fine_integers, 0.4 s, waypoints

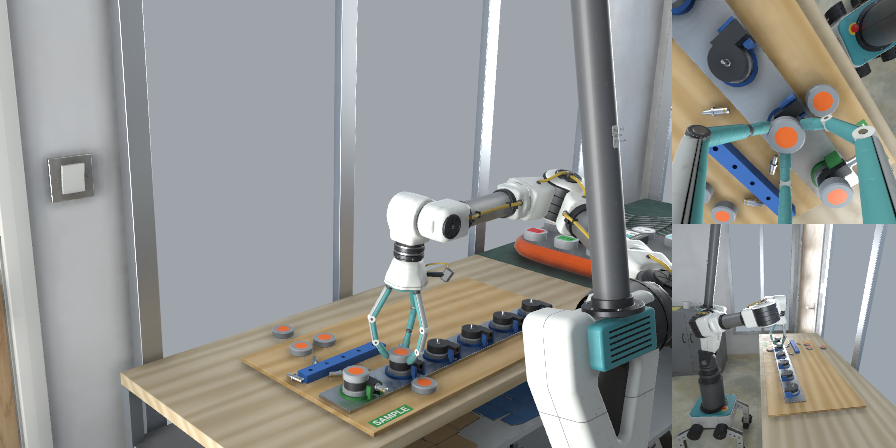R 496 8 63, 2 4 -100, -46 89 3, 41, tips 0 -25 197, 26 15 199, -22 15 198. Base. Camera -555 967 742, 77 -58 -28, -60 -80 1
49618,840,6278,-7416,30208,558,4138,0,-2513,19696,2596,1483,19862,-2163,1486,19808,0,0,0

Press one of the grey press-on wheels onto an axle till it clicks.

49580,727,4975,-7444,30275,536,4853,0,1790,17888,-3194,-1818,16656,3245,-1914,16605,-21,-5,0
